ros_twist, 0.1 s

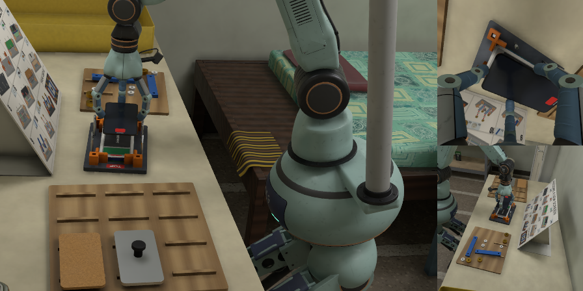R 405 -98 95, 0 0 -100, 14 99 0, 83, tips 0 -48 147, 45 26 146, -43 24 147. Base. Camera 607 1414 837, -25 -85 -47, -97 23 11

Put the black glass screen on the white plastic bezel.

twist: {linear: {x: 0.007, y: -0.019, z: -0.135}, angular: {x: 0.00, y: 0.00, z: 0.00}}
gripper: {position: 0.069}
thumb: {thumb_x: 0.000, thumb_y: 0.000, thumb_z: 0.000}
index: {index_x: 0.000, index_y: 0.000, index_z: 0.000}
middle: {middle_x: 0.000, middle_y: 0.000, middle_z: 0.000}
cmd_vel: {linear: {x: 0.000, y: 0.000}, angular: {z: 0.00}}
